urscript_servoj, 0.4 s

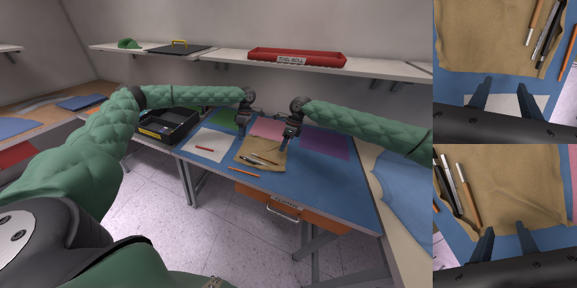R joints 85 31 -90 94 100 -91 -20, 767 -48 815, -26 7 -96, 96 -12 -26, 39. L joints 88 42 -93 98 102 -91 -37, 758 162 824, -27 -8 -96, -96 8 26, 45. Torso joints 538. Base. Camera 142 36 1305, 69 31 -66, 41 -91 0
servoj([1.4845, 0.5432, -1.5676, 1.6429, 1.7453, -1.5875, -0.3463]) # right
rq_move(166) # right
servoj([1.5295, 0.7266, -1.6147, 1.7170, 1.7888, -1.5801, -0.6510]) # left
rq_move(150) # left
set_torso([0.538])
set_base([0.000, 0.000, 0.0000])

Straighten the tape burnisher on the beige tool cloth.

servoj([1.4922, 0.5806, -1.5802, 1.8271, 1.6184, -1.4939, -0.1612]) # right
rq_move(149) # right
servoj([1.5289, 0.8368, -1.6053, 1.9240, 1.6946, -1.4665, -0.5729]) # left
rq_move(129) # left
set_torso([0.541])
set_base([0.000, 0.000, 0.0003])
